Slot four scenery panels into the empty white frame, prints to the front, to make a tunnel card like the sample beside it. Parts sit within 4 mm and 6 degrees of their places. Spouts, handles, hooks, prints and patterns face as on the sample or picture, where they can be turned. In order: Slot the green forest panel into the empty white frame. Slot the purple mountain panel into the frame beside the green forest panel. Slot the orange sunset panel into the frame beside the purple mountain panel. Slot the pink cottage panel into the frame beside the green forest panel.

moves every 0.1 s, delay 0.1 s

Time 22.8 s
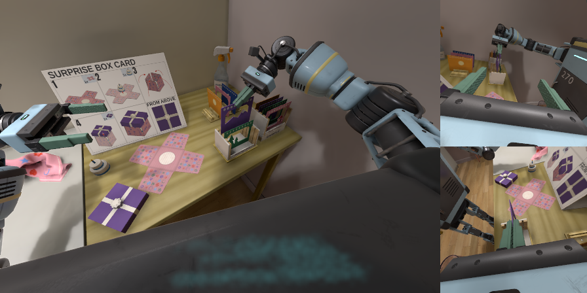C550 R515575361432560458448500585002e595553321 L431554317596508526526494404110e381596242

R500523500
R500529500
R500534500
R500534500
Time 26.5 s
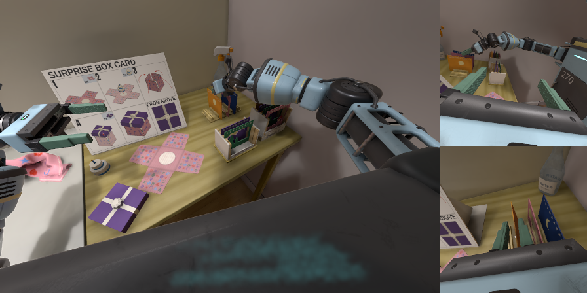C550 R496590417457559569585500553020e575551326 L431554317596508526526494404110e381596242

hold
R497505505
R494511509
R492516511
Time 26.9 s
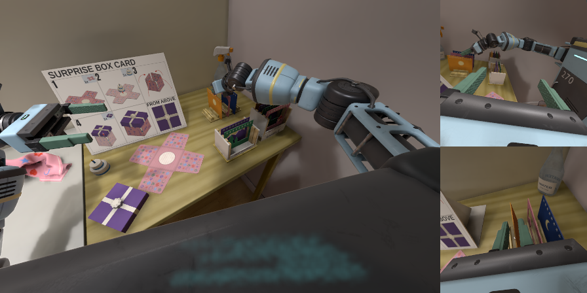C550 R495592419457559569585500553020e572552327 L431554317596508526526494404110e381596242

R493517511501500501500
R495515508
R498510504
hold
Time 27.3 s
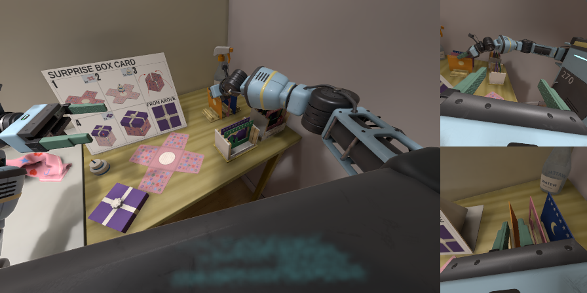C550 R493598422457558569585500553020e567555327 L431554317596508526526494404110e381596242

R500502500
hold
R500500500500500500480
hold
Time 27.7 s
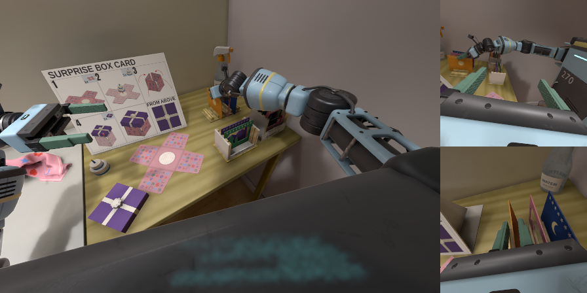C550 R493599422457558569585500553010e567556327 L431554317596508526526494404110e381596242

hold
hold
hold
hold
R500490500
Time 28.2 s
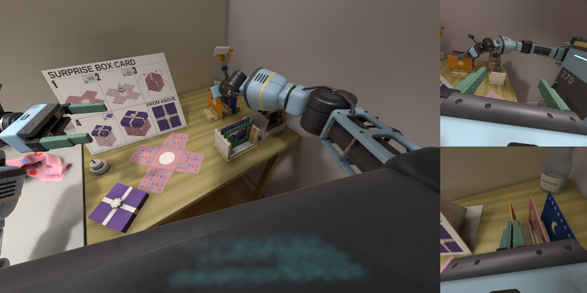C550 R493599422457558569585500553002e567556327 L431554317596508526526494404110e381596242

R500478500
R500463500
R500454500
R500447500e502471501
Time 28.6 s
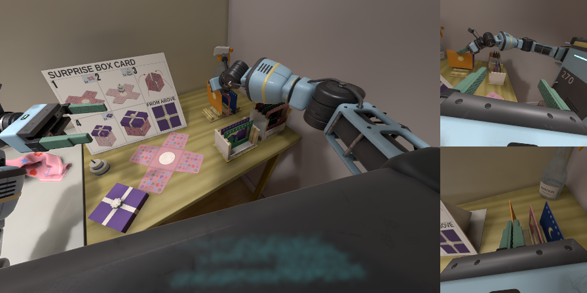C550 R493584422457558569585500553002e568549327 L431554317596507526526494404110e381596242

R500449498499499499500
R501456493500494499500
R504469486500488500500
R507484477499480500500
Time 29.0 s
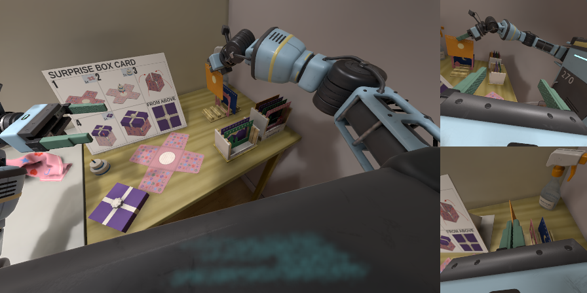C550 R494565418449559563578500563002e572540327 L431554318596507526526494404110e382596242

R509493469500473500500
R510500464500470500500
R511501462500469501500
R511500461500469501500
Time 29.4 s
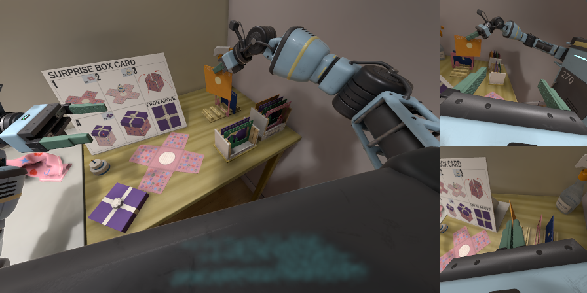C550 R498564405430559540550499587002e585545325 L431554318596507526526494404110e381596242

R512501461500468500500
R512501461499468500500
R513501461499469500500
R514501461500469500500
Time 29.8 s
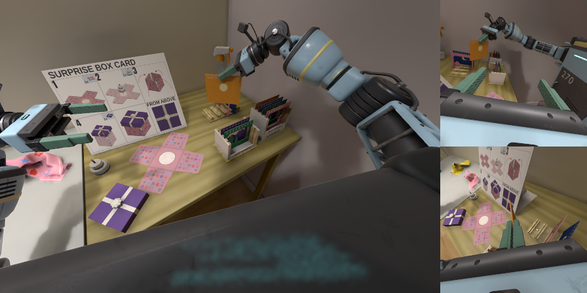C550 R503564388419559505506499600002e589549323 L431554318596507526526494404110e381596242

R515502461500469500500
R515502462499469500500
R515502464499471500500
R513504471499476499500
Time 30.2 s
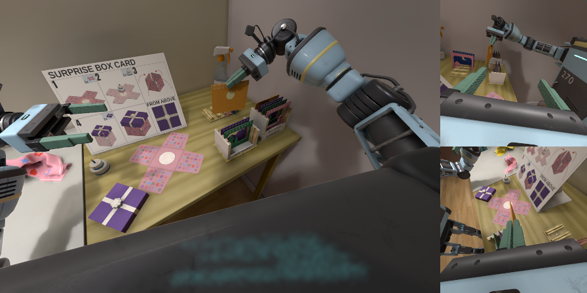C550 R509564372424558470463499593002e588550323 L431554318596508526526494404110e381596242

R510507479499483499500
R505514488500490499500
R501521496
R500520499
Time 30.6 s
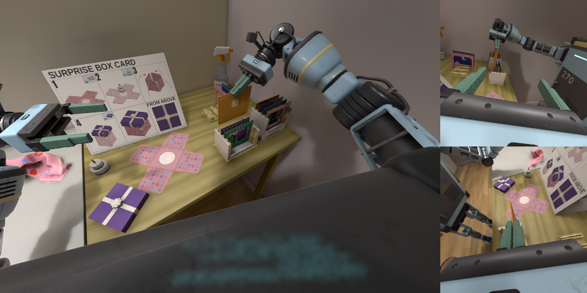C550 R512569366431559458448499585002e587553324 L431554318596508526526494404110e381596242

R500514500
R500507500
hold
hold
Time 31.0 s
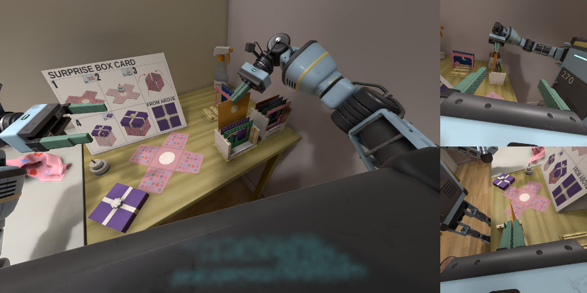C550 R512573366431559458448499585002e587554323 L431554318596508526526494404110e381596242

hold
R500501500499500501500
R499503500498500501500
R499507500
R499510500
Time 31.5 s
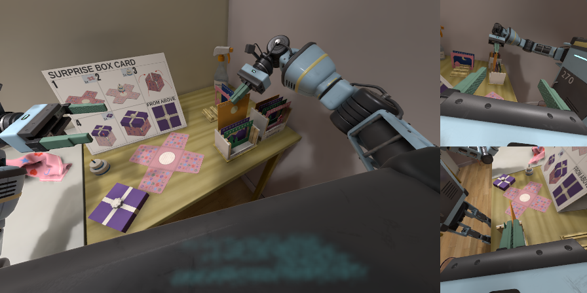C550 R512575366430558457448500585002e587555323 L431554318596508526526494404110e381596242

R500516500
R500522500
R500530500
R500534500
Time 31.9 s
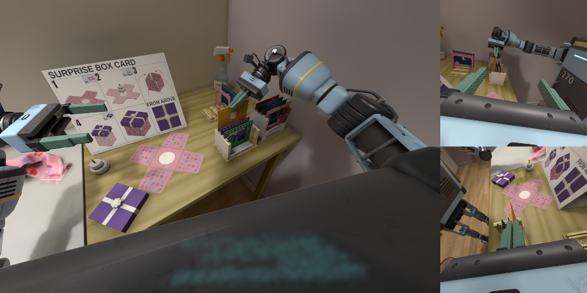C550 R512584366430558457448500585002e587560323 L431554318596508526526494404110e381596242

R500534500
R500530500
R500521500
R500512500
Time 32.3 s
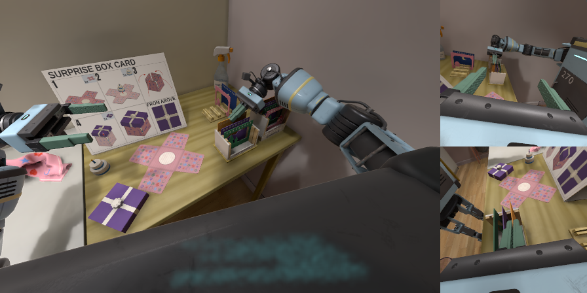C550 R512597366430558457448500585002e586565321 L431554318596508526526494404110e381596242

R500505500
R500503499500500500510
hold
hold
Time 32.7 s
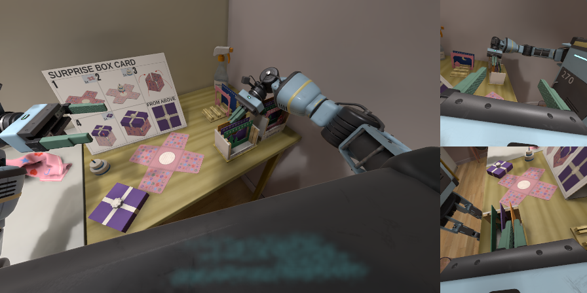C550 R512598366431558457448500585012e586566321 L431554318596508526526494404110e381596242

hold
hold
R500500500
hold
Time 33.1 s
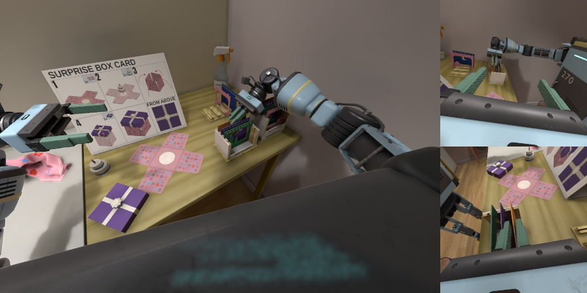C550 R512598366430558457448500585012e586566321 L431554318596508526526494404110e381596242

hold
R500492500e503493501
R500484501500501500500
R500477503500502500500
R499477506500505500508
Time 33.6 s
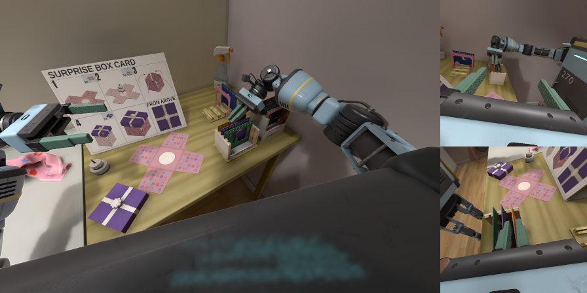C550 R512593366430558458449500586012e587563322 L431554317596507526526494404110e381596242

R496484517501512499500
R494494527501520498500
R493500534501526498500
R493501538501529497500
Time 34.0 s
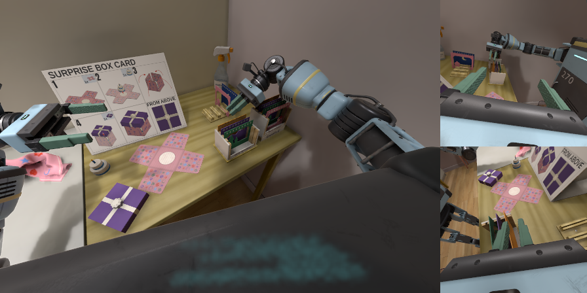C550 R510588374424559474468500595020e590561321 L431554317596507526526494404110e381596242

R494501539500529497500
R494500540500530497500
R495500539501530497500
R495501539500530497500
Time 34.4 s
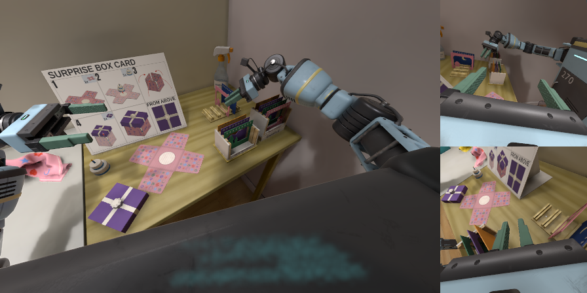C550 R507588393424563512517501599020e590558321 L431554317596508526526494404110e381596242

R496501539500530497500
R496501538500530497500
R497500538499530497500
R498501538499529498500
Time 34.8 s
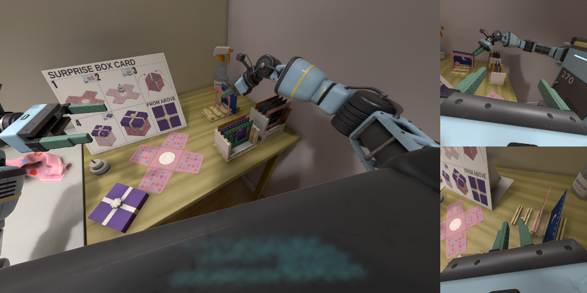C550 R506588407436566539552500585020e585553324 L431554317596508526526494404110e381596242

R498502537499529498500
R498504533498527497500
R499504523499520498500
R500504514500512499500
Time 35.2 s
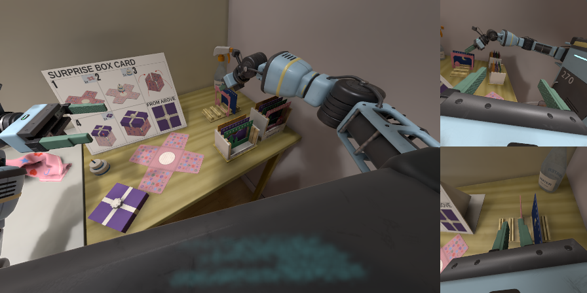C550 R505589422457569558581501559020e572549327 L431554317596508526526494404110e381596242

R502504507500506499500
hold
hold
hold
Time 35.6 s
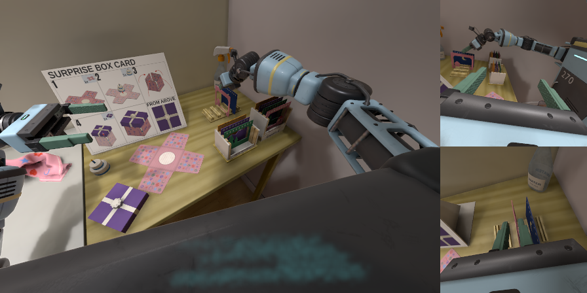C550 R505590424462569562585500552020e569549327 L431554317596508526526494404110e381596242

R497505504
R494511509
R491516512
R492516511
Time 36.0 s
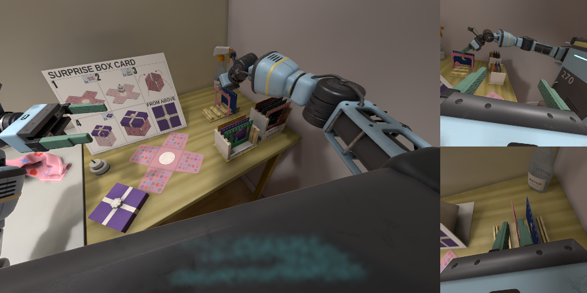C550 R504594427462569561585500552020e562552327 L431554317596508526526494404110e381596242

R495514507
R498510503500500500500
R500504502
R501502501
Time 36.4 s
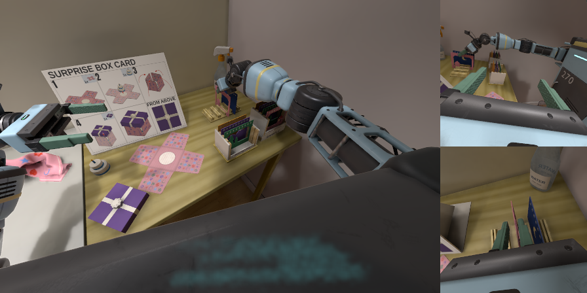C550 R502599429462569561585500552020e556554327 L431554317596508526526494404110e381596242

hold
R499500499500500500480
R500500500
hold
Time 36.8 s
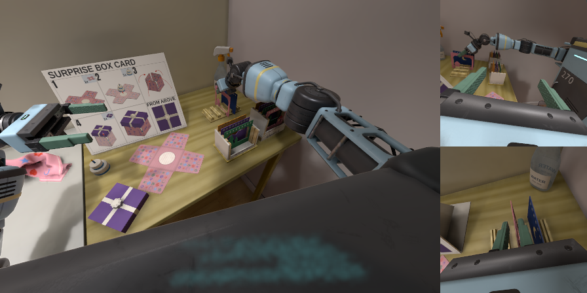C550 R502599430462569561585500552011e556554327 L431554317596508526526494404110e381596242

hold
hold
hold
R500490500
R500478500
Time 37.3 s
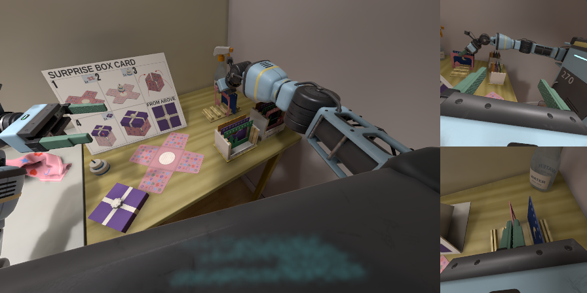C550 R502599430462569561585500552002e556554327 L431554317596508526526494404110e381596242

R500462500
R501453500
R500448500
R500449498
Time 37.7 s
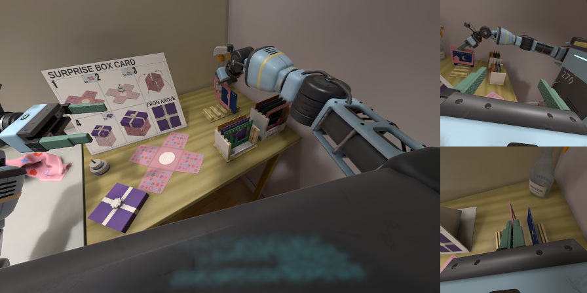C550 R502579430462569562585500552002e558544328 L431554317596507526526494404110e381596242

R502456491499505500500
R507467483499511500500
R511483476500517499500
R513495471500520499500
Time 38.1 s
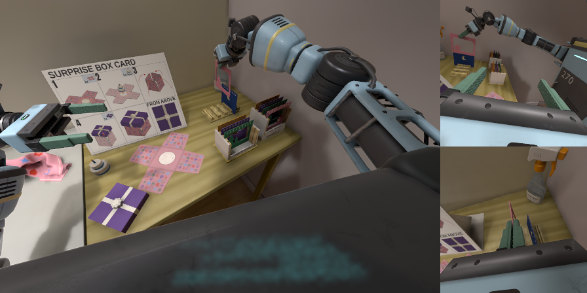C550 R504565423472570566592500539002e567535327 L431554318596507526526494404110e381596242

R512500466500522500500e525492497
R514500460500525501500
R517500455500529501500
R519499452499531500500
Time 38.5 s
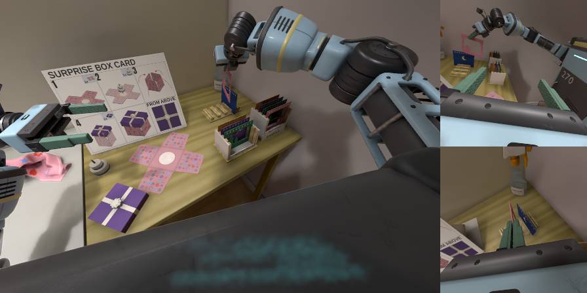C550 R510565409493569572600500510002e577531325 L431554317596507525526494404110e381596242

R518500451499531500500
R517501451499531500500e492486498
R517501449499532500500e489486499
R517500448499531500500e487482498
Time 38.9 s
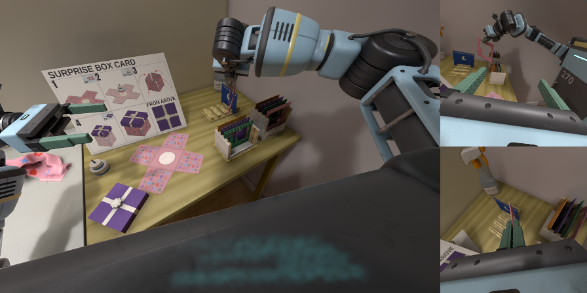C550 R517564388524569568594501465002e576526325 L431554318596507526526494404110e381596242

R517502448498531500500e485477496
R516499449499531500500e484471493
R515500450499529499500e484472492
R512503458499524499500e487479494
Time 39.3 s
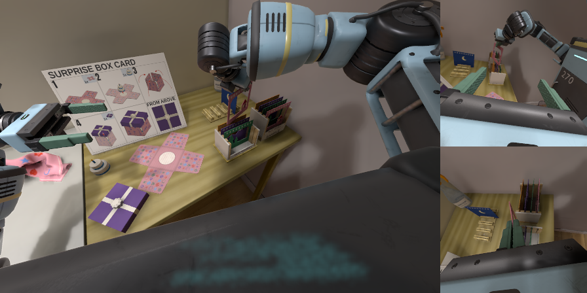C550 R524565367551569551570501428002e570515322 L431554318596507526526494404110e381596242

R508505470499518500500e490485495
R504514484498510501500e492492497
R500518495e493495498
R499519499499501500500e493498500
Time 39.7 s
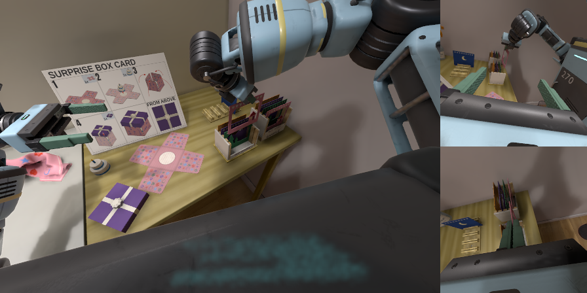C550 R528568356561570538553501415002e567511321 L431554318596507526526494404110e381596242

R499512500e495498500
R500505500
R500500499
hold
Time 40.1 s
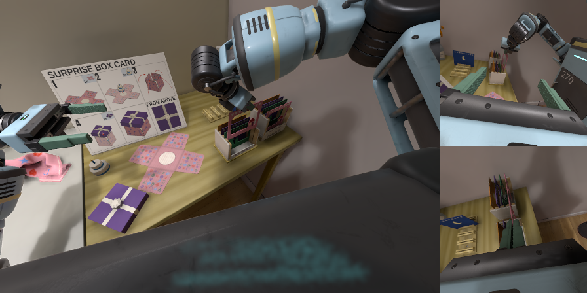C550 R528572356561570538552500415002e566510320 L431554317596507526526494404110e381596242

hold
R499504501e497498499
R500507501500499499500e495496498
R500508500e495498499
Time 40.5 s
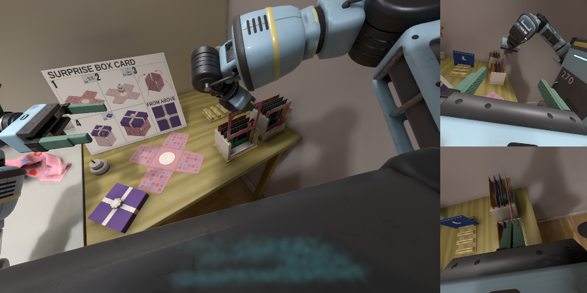C550 R527574356561570538553500415002e564509320 L431554317596507526526494404110e381596242

R500510500e495500500
R500517500e495504502
R500522500
R500530500
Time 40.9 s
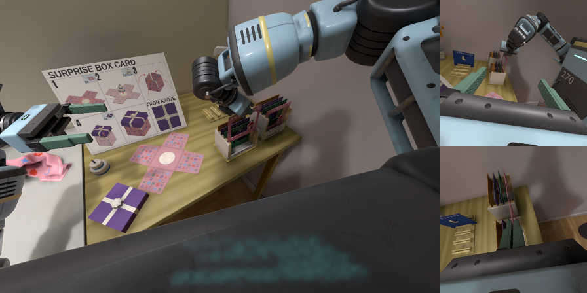C550 R527579356561569538553500415002e562511321 L431554318596508526526494404110e381596242

R500534500
R500534500
R500530500
R500522500
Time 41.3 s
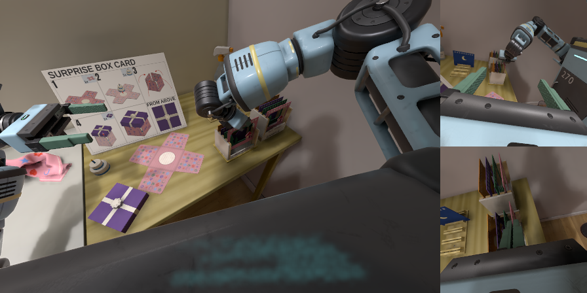C550 R528595356561569538553500415002e560519324 L431554317596508526526494404110e381596242

R500513500e500512503
R500505500e502507502
R500503499500500500510
hold
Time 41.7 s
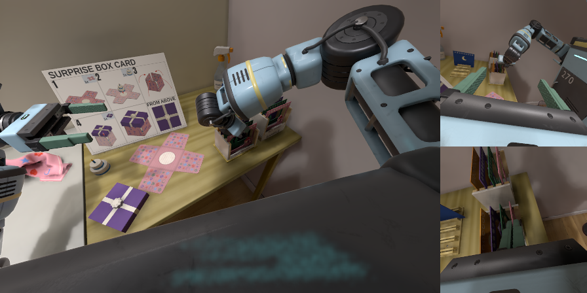C550 R527598356561569538553500415011e560523325 L431554318596508526526494404110e381596242

hold
R500499501
hold
hold
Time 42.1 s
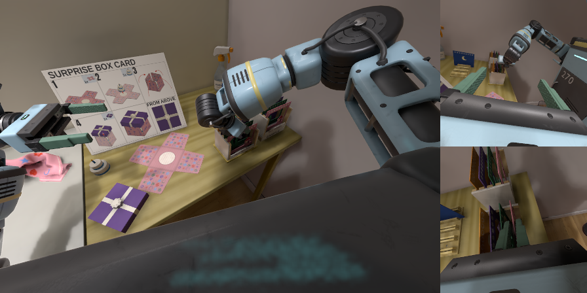C550 R527598356561569538553500415012e560522325 L431554317596507526526494404110e381596242

R500493500
R500485500
R498473498
R496463496500500500540
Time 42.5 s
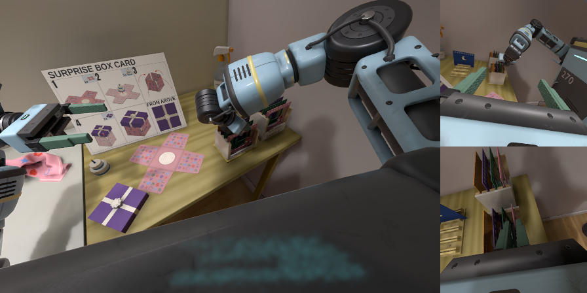C550 R527590355561569538553500415012e561519324 L431554317596507526526494404110e381596242

R490457494500500500540
R485458491500500500540e491473489
R485464491500500500528e486470486
R489472493e490476488
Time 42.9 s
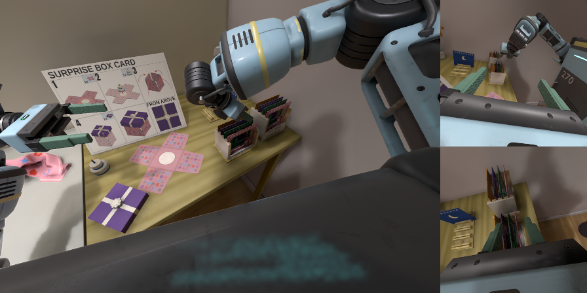C550 R522575352561569539553500415060e559508319 L431554318596507526526494404110e381596242

R495485496
R499496499
hold
hold
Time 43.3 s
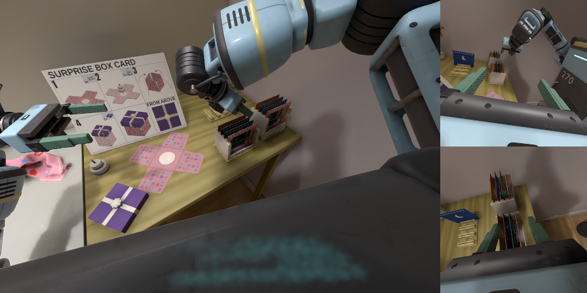C550 R520571351561569538553500415060e557505317 L431554317596508526526494404110e381596242

hold
hold
hold
hold
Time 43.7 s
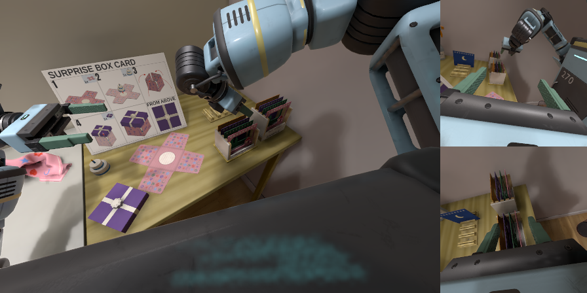C550 R521571351561569538553500415060e557505318 L431554317596508526526494404110e381596242

hold
hold
hold
hold
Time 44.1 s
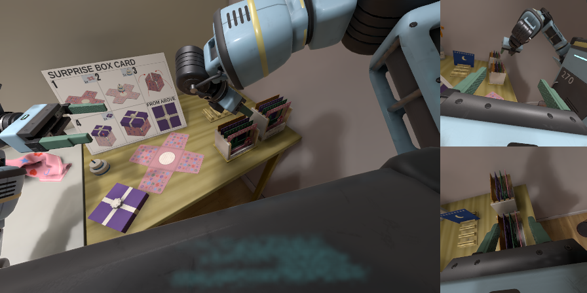C550 R521571351561569538553500415060e557505318 L431554317596508526526494404110e381596242

done
